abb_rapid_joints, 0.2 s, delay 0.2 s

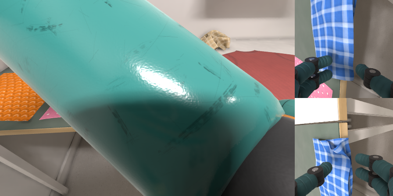R joints 65 67 -105 139 -4 -79 -67, 364 -227 20, 68 -1 -74, -74 -1 -68, 33, tips 0 -26 145, 12 24 147, -12 24 147. L joints 90 9 -107 109 31 -95 133, 364 -57 19, 68 1 -73, -73 -1 -68, 33, tips 0 26 145, 12 -25 147, -12 -24 146. Torso joints 468. Base. Head -3 42. Camera 191 -5 264, 74 -4 -67, -5 -100 0
T_ROB_R: MoveAbsJ [65.1,66.5,-104.7,138.6,-3.5,-79.2,-66.6], vmax, fine, tool0;
T_ROB_R: g_MoveTo 32.9;
T_ROB_R: Set_thumb [0.0,-25.7,145.4];
T_ROB_R: Set_index [11.5,24.3,146.6];
T_ROB_R: Set_middle [-11.5,24.3,146.7];
T_ROB_L: MoveAbsJ [89.6,9.3,-106.7,109.4,30.7,-94.8,133.2], vmax, fine, tool0;
T_ROB_L: g_MoveTo 33.0;
T_ROB_L: Set_thumb [0.0,25.7,145.3];
T_ROB_L: Set_index [11.5,-24.6,146.6];
T_ROB_L: Set_middle [-11.5,-24.3,146.5];
Set_torso [468.2];
Set_base [0.0,0.0,0.0];
Set_head [-3.0,42.0];

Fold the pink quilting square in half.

T_ROB_R: MoveAbsJ [68.8,68.9,-103.5,141.8,6.7,-77.4,-69.2], vmax, fine, tool0;
T_ROB_R: g_MoveTo 33.1;
T_ROB_R: Set_thumb [0.0,-26.0,145.9];
T_ROB_R: Set_index [11.5,24.7,147.0];
T_ROB_R: Set_middle [-11.5,24.0,146.7];
T_ROB_L: MoveAbsJ [90.4,11.9,-102.2,112.1,36.9,-93.2,129.8], vmax, fine, tool0;
T_ROB_L: g_MoveTo 33.2;
T_ROB_L: Set_thumb [0.0,24.9,145.5];
T_ROB_L: Set_index [11.5,-24.8,146.4];
T_ROB_L: Set_middle [-11.5,-23.9,146.2];
Set_base [0.1,0.0,0.0];
